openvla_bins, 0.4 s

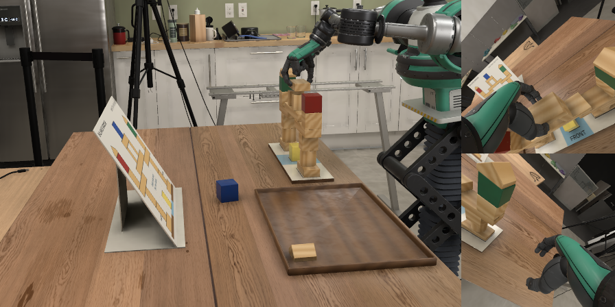R 268 -268 2271, 3 96 27, -99 6 -9, 56, tips 15 11 125, 24 82 126, 6 82 126, -10 40 66, -22 39 60. L 222 -236 1903, 2 96 28, 99 -5 9, 46, tips 14 -14 124, 24 -75 125, 6 -75 125, -10 -42 56, -22 -41 51. Base. Camera 580, -2 -96 -28

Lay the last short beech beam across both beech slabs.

128 128 128 128 128 128 148 128 128 128 128 128 128 128 128 128 128 128 128 128 128 128 127 132 129 128 128 128 84 128 128 128 128 128 128 128 128 128 128 128 128 128 128 128 128 128 128
